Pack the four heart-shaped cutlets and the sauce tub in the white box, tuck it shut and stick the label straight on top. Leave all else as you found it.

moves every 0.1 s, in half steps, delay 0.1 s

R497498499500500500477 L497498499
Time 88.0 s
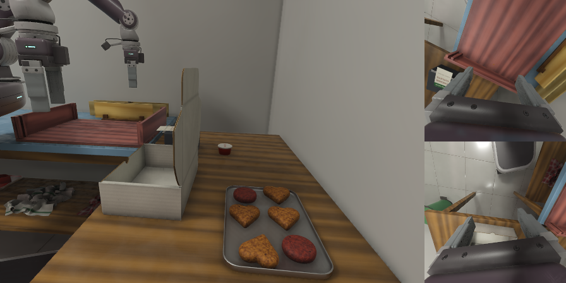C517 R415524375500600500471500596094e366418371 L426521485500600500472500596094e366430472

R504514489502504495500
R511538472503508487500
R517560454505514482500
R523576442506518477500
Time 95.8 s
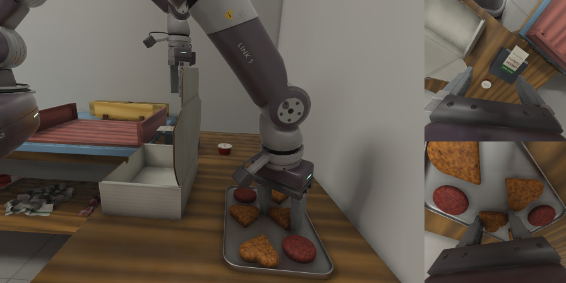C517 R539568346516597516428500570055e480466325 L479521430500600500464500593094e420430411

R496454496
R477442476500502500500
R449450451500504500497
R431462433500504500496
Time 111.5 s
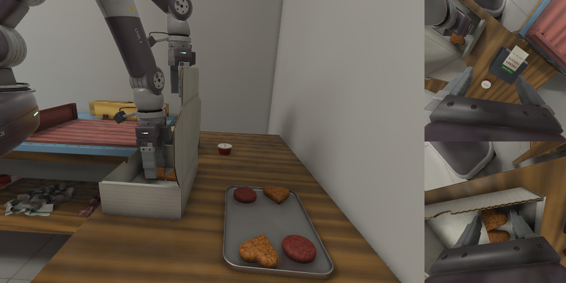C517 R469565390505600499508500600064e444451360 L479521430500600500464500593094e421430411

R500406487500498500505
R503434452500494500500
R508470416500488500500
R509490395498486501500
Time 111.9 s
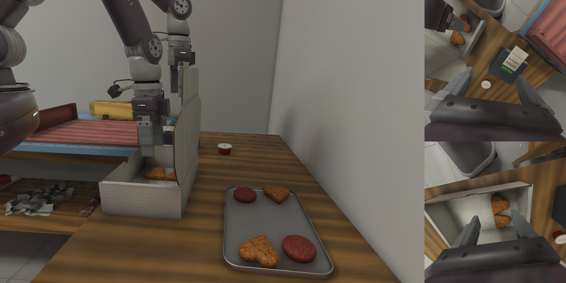C517 R469549383506600500504500600069e440438351 L479521430500600500464500593094e421430411

R509496391498486501500
R509498391498486501500
R508500389498484501500
R508500389498484501500
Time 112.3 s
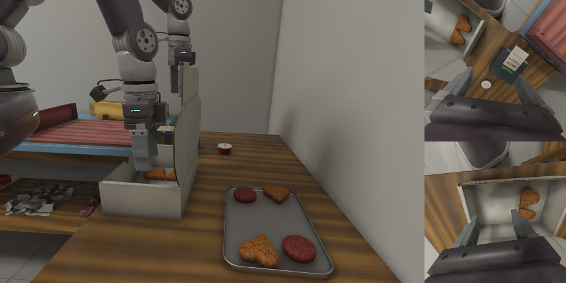C517 R471549360505600501493500600069e441432339 L479521430500600500464500593094e421430411

R509500391498486501500
R510500390498486501500e520486446 Le500502500
R512502389498484501500
R523502393497482499500
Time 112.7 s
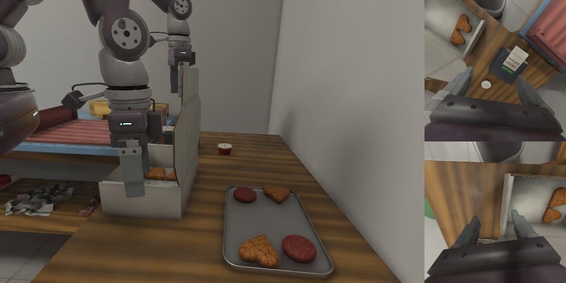C517 R473549337504600502482499598069e444429326 L479521430500600500464500593094e421430411

R537504399497482499500
R558508414497480499500
R576510432499480498500
R591512455498480496500
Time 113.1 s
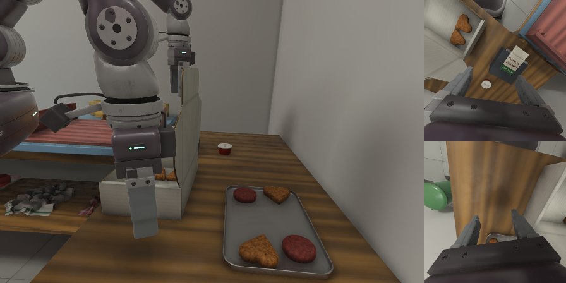C517 R483550317503600502468499595069e451430314 L479521430500600500464500593094e421430411

R602514476498480496500
R605512495498480496500
R605512509498480496500
R601510524499486498500
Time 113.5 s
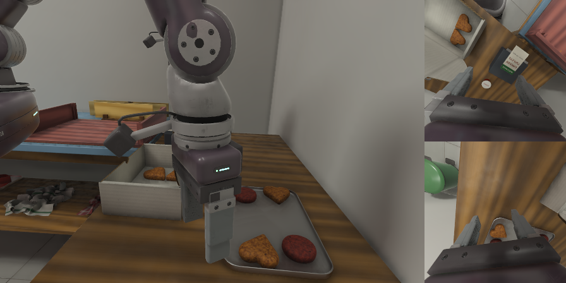C517 R504553313504600503455499589069e462437310 L479521430500600500464500593094e420430411

R594510532499492498500
R572508533
R548504530501498497500
R525500519
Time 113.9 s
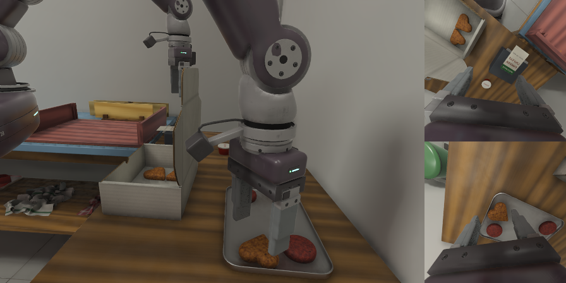C517 R522555319504600502450500586069e472447314 L479521430500600500464500593094e420430411

R511498508
R502500504
hold
hold
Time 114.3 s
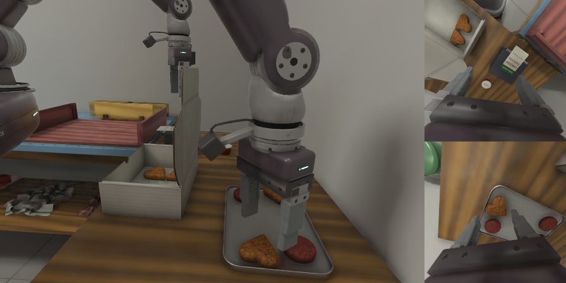C517 R525556321504600503449500586069e473450315 L479521430500600500464500593094e420430411

hold
hold
hold
R496496502
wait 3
R496516502
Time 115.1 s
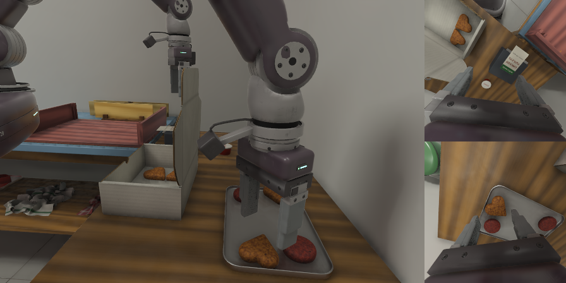C517 R525555321505600503449500586069e473449315 L479521430500600500464500593094e420430411

R496534502
R496538502
R496534500
R496530500
